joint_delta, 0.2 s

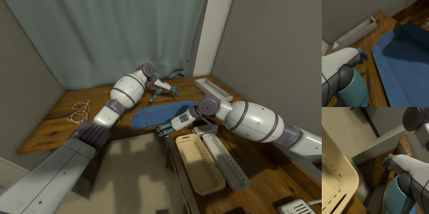R joints 72 59 -52 120 84 -57 -62, 623 -159 93, 41 7 -91, -21 98 -2, 119, tips 21 -44 130, 30 159 130, 6 160 131. L joints 91 5 -44 63 68 -81 -40, 858 -132 144, -2 -1 -100, -17 99 -1, 119, tips 21 44 130, 30 -160 131, 6 -160 132. Torso joints 410. Base. Head -9 40. Camera 229 -13 611, 76 -11 -64, -15 -99 0

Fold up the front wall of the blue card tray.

R500500500500501500500500t500500500i500500501m500500500 L500501498501491508500500t500500500i500500500m500500500 B500500500
